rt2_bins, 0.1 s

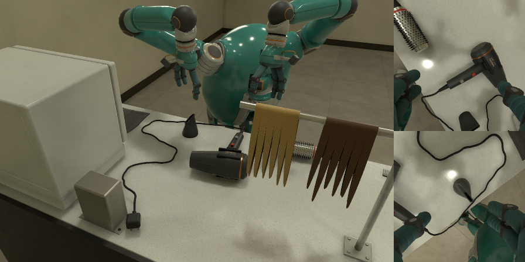R 274 -391 215, -15 8 -98, -98 -17 14, 78, tips 0 -48 146, 12 47 147, -12 47 147. L 437 -197 229, 20 -21 -96, 30 -92 27, 106, tips 0 62 146, 12 -61 147, -12 -61 147. Camera 1127 -672 632, -79 29 -55, 35 94 -1

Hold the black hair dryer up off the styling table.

0 126 128 117 136 128 158 86 128 128 128 128 128 128 128 128 128 133 115 118 124 123 133 41 128 128 128 128 128 128 128 128 128
